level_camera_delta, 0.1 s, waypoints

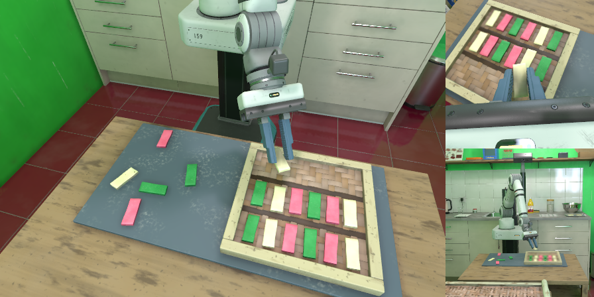R 97 377 332, 17 71 -68, -97 0 -24, 21. Camera 1242, -2 73 68, 100 2 0

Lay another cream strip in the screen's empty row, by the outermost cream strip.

R570510490499529500497
